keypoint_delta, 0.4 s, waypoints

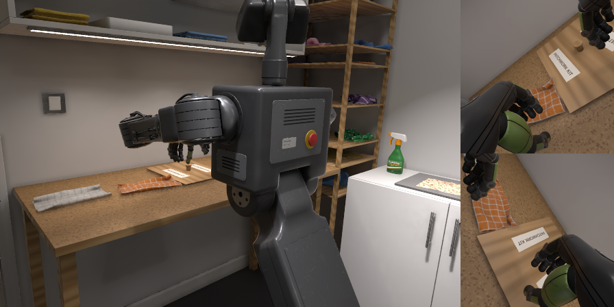R -80 323 1462, 0 100 1, -96 0 28, 31, tips 15 24 124, 21 70 126, 4 70 125, -12 70 122, -28 72 110. L -176 322 1303, 0 100 0, 71 1 -71, 31, tips 15 -24 124, 21 -70 125, 4 -70 125, -13 -70 122, -28 -72 110. Base. Camera 453, 1 22 98, 100 -3 0

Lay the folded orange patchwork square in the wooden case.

R501500500499500501499500501t500500500i500500500m500500500r500500500l500500500 L501500500502500497496500504t500500500i500500500m500500500r500500500l500500500 B499560500
